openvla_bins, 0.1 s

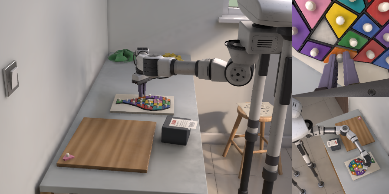R -20 -15 2166, -1 92 38, -66 28 -69, 11. Base. Camera 851, 2 -92 -38

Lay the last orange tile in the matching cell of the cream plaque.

128 130 129 128 128 128 14 128 128 128
